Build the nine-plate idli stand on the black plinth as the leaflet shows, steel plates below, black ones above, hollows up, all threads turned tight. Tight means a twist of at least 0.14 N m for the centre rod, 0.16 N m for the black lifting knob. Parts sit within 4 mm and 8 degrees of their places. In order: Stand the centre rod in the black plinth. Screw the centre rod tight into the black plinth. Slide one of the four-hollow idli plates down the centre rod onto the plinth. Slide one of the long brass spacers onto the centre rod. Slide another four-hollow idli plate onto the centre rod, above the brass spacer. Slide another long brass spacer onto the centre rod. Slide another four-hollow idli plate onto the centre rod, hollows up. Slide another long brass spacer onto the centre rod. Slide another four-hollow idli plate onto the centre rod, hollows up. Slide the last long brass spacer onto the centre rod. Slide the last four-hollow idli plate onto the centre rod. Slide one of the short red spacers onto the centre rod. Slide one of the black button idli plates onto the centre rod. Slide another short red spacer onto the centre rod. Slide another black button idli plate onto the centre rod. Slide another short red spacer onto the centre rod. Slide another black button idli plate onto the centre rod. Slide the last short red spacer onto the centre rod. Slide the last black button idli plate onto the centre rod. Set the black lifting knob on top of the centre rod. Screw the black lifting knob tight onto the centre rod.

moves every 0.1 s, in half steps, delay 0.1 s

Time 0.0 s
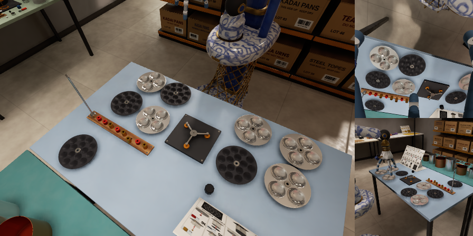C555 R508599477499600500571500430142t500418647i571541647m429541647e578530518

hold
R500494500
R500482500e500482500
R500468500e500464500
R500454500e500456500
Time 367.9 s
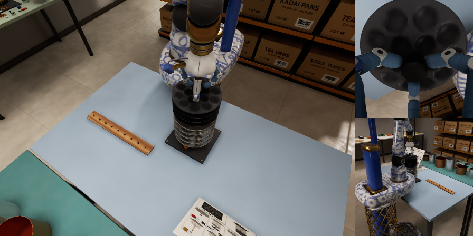C555 R511605353500600500519500598035t500475633i522513632m478513632e502508426

R500500500500510500500t500504500i496498500m504498500
R500500500500512500500t500498500i496498500m504498500
R500500500500518500500i501500500m504498500
R500500500500532500500t500501499i498499499m501499499
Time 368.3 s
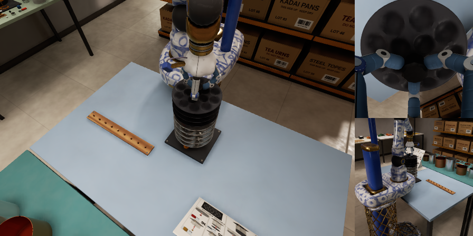C555 R511605353500600500526500597030t500476633i520512633m481511633e502508426

R500500500500550500500t500505497i493497496m505497496
R500500500499576502500t500507497i491495495m507496495
R500500500501596503500m507495495
R500498500502606501500i491495495m508495495
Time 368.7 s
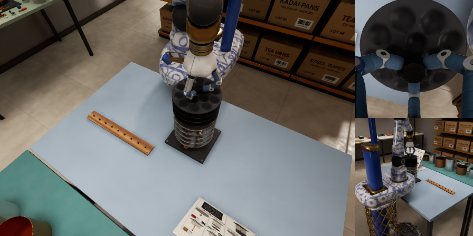C555 R511606353500600500566500575028t500477632i520511632m482511632e502508426

R500498500500606500500t500507497i490495494m509495495
R499498502499608502500i489495494
R499498502500608500500
R502498501500608500500t500507496
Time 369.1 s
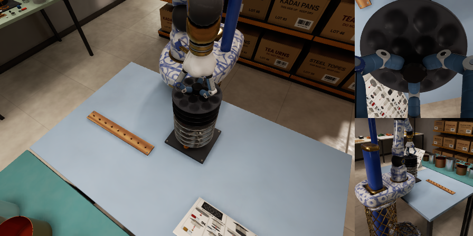C555 R511606353500600500600500506027t500477632i520510632m483510632e503508426

R502498501500608500500
R502498501502608501500
R502498501502608501500
R502498501499608502500
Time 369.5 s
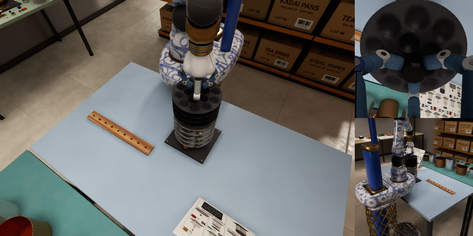C555 R511606353500600500567500426027t500477632i519510632m482510632e503508426

R502498501499608502500
R502498501500608500500
R502498501500608500500
R502498501500608500500
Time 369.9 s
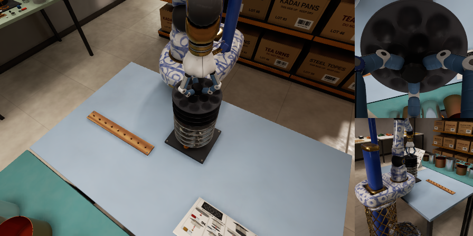C555 R510606353500600500504500400027t500477632i519511632m482510632e503508426

R502498501502608501500
R502498501501608503500
R503500499499608502500
R502500501499608502500
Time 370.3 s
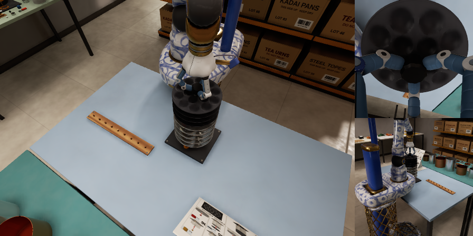C555 R510606353500600500424500435027t500477632i519511632m482511632e503508426

R502498501500606500500
R503498499500608500500
R503498499500608500500
R503498499499606502500
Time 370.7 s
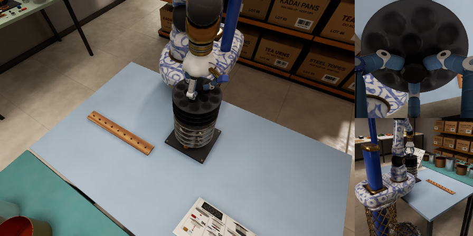C555 R511606353500600500400500499027t500478632i519511632m482511632e503508426

R503498499501608503500
R501498498500608500500
R501498498500604500500
R502498501499584502500
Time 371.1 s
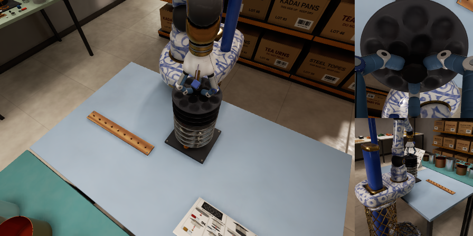C555 R511606353500600500436500577027t500478632i519511632m482511632e504508426

R500498500499562502500
R500498500500534500500
hold
hold
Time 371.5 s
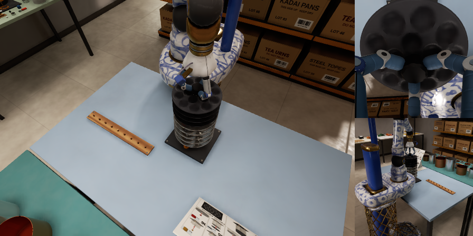C555 R511606353500600500461500592027t500478632i519511632m482511632e504508426

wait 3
R503498499
hold
hold
R501498498500494500500t500505498i491496496m508496496
R500498500500488500500t500502500i497499499m503499499
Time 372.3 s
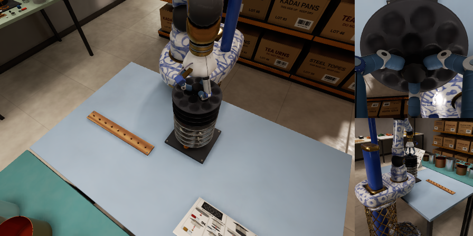C555 R511606353500600500460500592027t500478632i519511632m482511632e504508426

R500498500500476500500t500499500i501500500m500501500
R500498500500460500500t500498500m499501500
R500498500501430498500t500498499i502500499m499501499
R500500500501404498500t500497499i502500499m498501499
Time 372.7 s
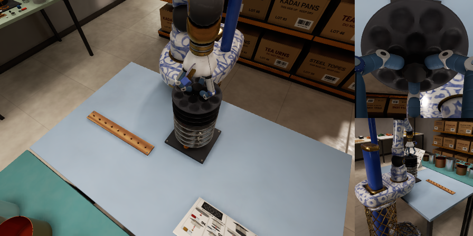C555 R511606353500600500440500580031t500476632i521513633m481512633e504508426

R500500500500392500500i503501499m498502499
R500500500500390500500t500498500m498502500
R500500500501390498500i501501500m499501500
R500500500501390498500t500499501m498501501
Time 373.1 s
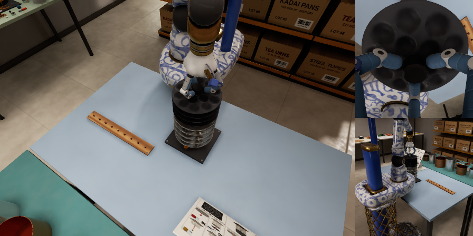C555 R511606353500600500401500513037t500474631i524514632m478514632e504508426

R500500500499390497500
R500498500499390497500m499500500
R500498500500390500500
R500500500500390500500m499500500
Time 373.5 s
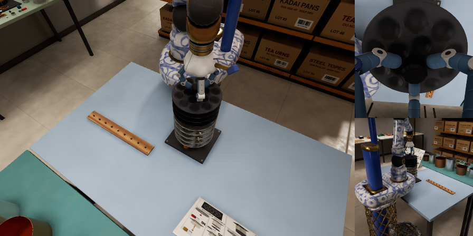C555 R511605353500600500423500437038t500473632i524514632m477514633e503508426

R500500500501390498500m499500500
R500500500501390498500
R500500500500390500500
R500500500500390500500
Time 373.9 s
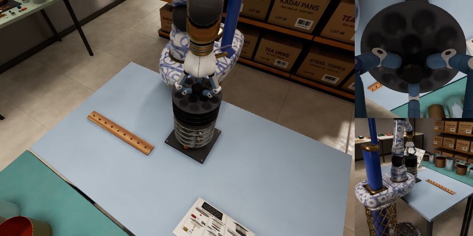C555 R511606353500600500493500400039t500473632i524514632m476514633e503508426

R500500500501390498500
R500500500501390498500
R500500500500390500500
R500498500498390499500
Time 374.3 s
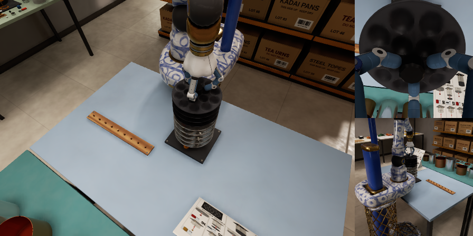C555 R511606353500600500568500427039t500473632i524514632m476514633e503508426

R500498500501390498500
R500500500501390498500
R500500500500390500500
R499500502498390499500
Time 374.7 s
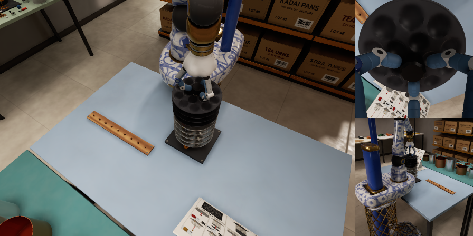C555 R511606353500600500600500500039t500473632i524514632m476514633e503508426

R499500502499390497500
R500500500501390498500
R498498499500390500500
R500498500498394499500
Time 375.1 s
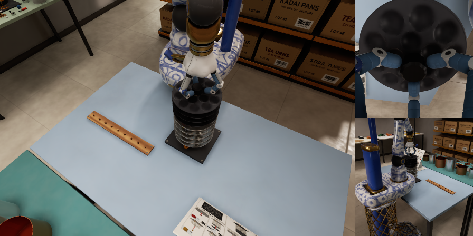C555 R511606353500600500568499573039t500473632i524514632m476514633e502508426

R500500500498412499500
R500500500500436500500
R500500500500466500500
hold
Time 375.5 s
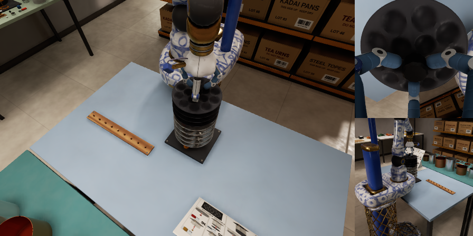C555 R511606353500600500516500599039t500473632i524514632m476514633e502508426

hold
hold
R500500500500504500500t500505500i497498500m504497500
R500500500500508500500
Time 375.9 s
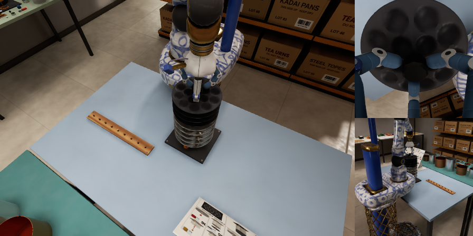C555 R511606353500600500516500599038t500473632i524514632m476514633e502508426

R499500502500508500500i497498500m504498500
R499500502500510500500t500503500i496498500m504498500
R500498500500514500500t500498500i501500500m504498500
R500500500500518500500m504498500
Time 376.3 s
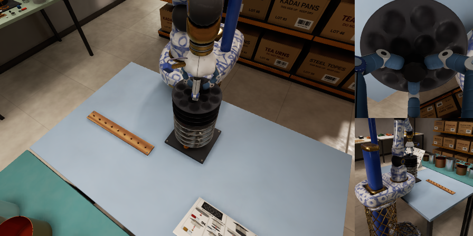C555 R511606353500600500523500597030t500477633i521512633m481511633e502508426

R500500500500532500500t500500499i498499499m501499499
R498500499500550500500t500505498i493496497m505497496
R498500499500576500500t500507497i491495496m507496495
R500500500502596501500t500507497i491495495m508495494
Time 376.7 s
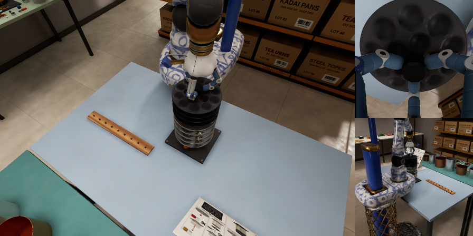C555 R511606353500600500551500586028t500477632i521511632m483510632e502508426

R500498500501604503500t500507497i490495495m509494494
R500498500499606502500t500507496i489495494
R499498502500608500500m510494494
R499498502500608500500
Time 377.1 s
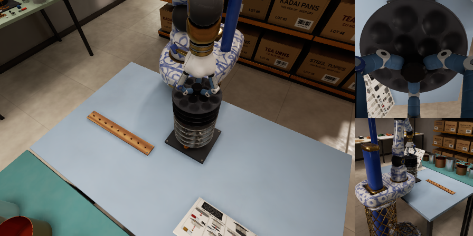C555 R511606353500600500599500517027t500477632i520511632m483510632e502508426

R502498501502608501500
R501498503500608500500
R501500503500610500500
R501500503501608503500
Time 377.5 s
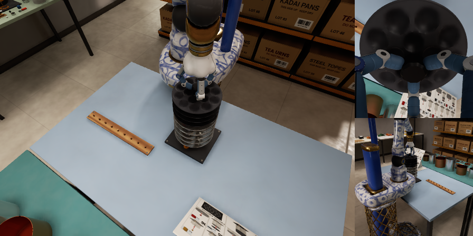C555 R511606353500600500580499440027t500477632i519511632m483510632e503508426

R502498501502608501500
R502498501500606500500
R503500503499606502500
R504500501499608502500
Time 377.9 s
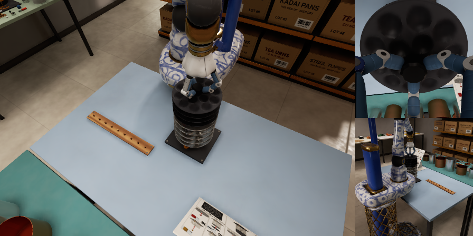C555 R510606353500600500514500401027t500477632i519511632m482510632e503508426

R504500501500608500500
R504500501500606500500
R504500501502606501500
R504500499502608501500
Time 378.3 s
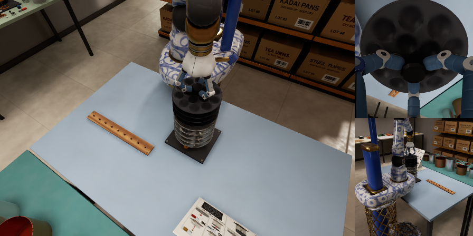C555 R510606353500600500439500421027t500477632i519512632m482510632e503508426

R503500499499608502500
R503500499499608502500
R503500499500608500500
R503500499500608500500
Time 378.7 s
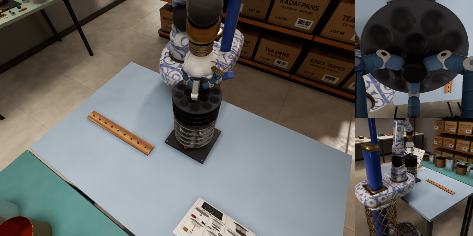C555 R511606353500600500402500479027t500478632i519512632m482510632e503508426

R503500499499608502500
R503500499499606502500
R503500499500608500500
R503500499500604500500
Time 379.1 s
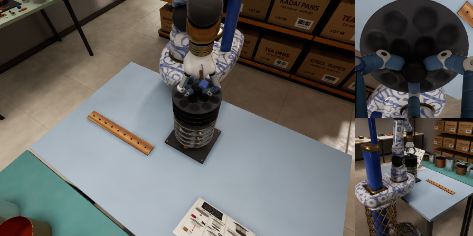C555 R511606353500600500423500564027t500478631i519512632m483511632e503508426

R501500498502584501500
R500500500502562501500
R500500500500534500500
hold
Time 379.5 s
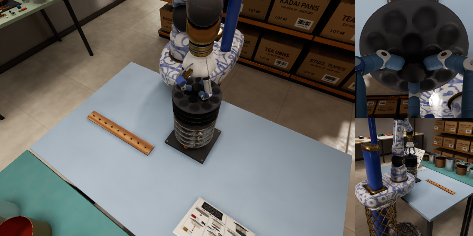C555 R511606353500600500461500592027t500478631i519512632m483510632e504508426

R501500498500502500500
hold
hold
R500500500500494500500t500505498i492496496m508495496
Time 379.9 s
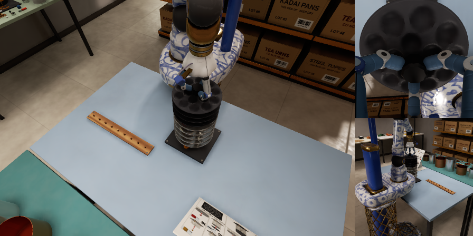C555 R511606353500600500461500592027t500478631i519512632m483510632e504508426

R500500500500486500500t500502499i497498499m503498499
R500500500500474500500t500499500i501500500m500501500
R500500500500460500500t500499500i501500500m499501500
R500500500500432500500t500498500i502500500m499501500
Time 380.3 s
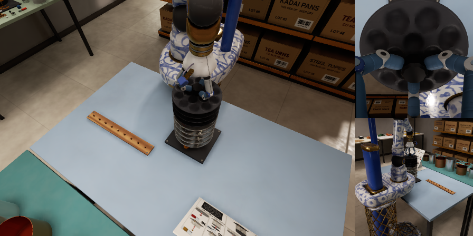C555 R511606353500600500445500583030t500476632i521513632m481511633e504508426

R500500500501404498500t500497500i502501500m498502500
R500500500499392497500i503501500m498502500
R500500500499390497500i503501499m498502499
R500500500500390500500t500499500i501500500m497502500
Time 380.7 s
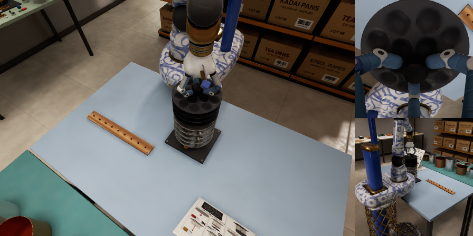C555 R511606353500600500403500523036t500474632i523514632m479513633e503508426

R500500500500390500500
R498500499501390498500
R500498500501390498500t500499501m499500500
R500498500501388498500
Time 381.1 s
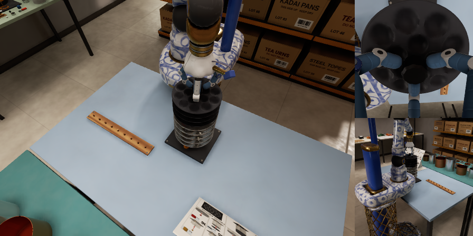C555 R511606353500600500417500445038t500473632i524514632m477514633e503508426

R500500500498390499500
R500500500498390499500
R500500500501390498500
R500500500501390498500
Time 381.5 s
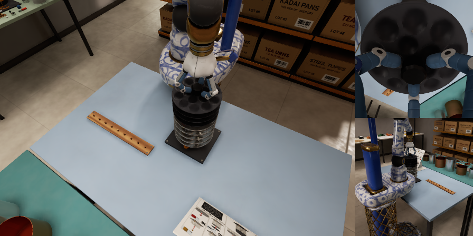C555 R511606353500600500473500404039t500472633i524514632m476514633e503508426

R498500499500390500500
R500498500500390500500
R500500500500390500500
R500500500501390498500
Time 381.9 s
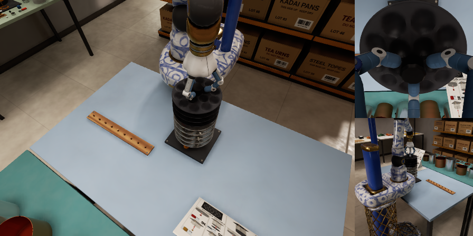C555 R511606353500600500552500415039t500472633i524514632m476514633e503508426

R500500500501390498500
R500500500500390500500
R500500500498390499500
R500498500499390497500
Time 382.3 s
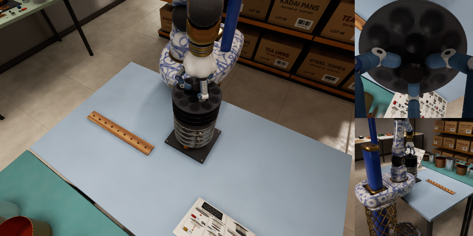C555 R511606353500600500599500490039t500472633i524514632m476514633e502508426

R500498500501390498500
R500500500500390500500
R500500500500390500500
R499500502498390499500
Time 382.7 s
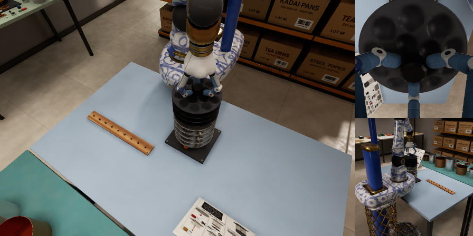C555 R511606353500600500582500557039t500472633i524514632m476514633e502508426

R500500500498394499500
R500500500500412500500
R500500500500436500500
R500500500500466500500
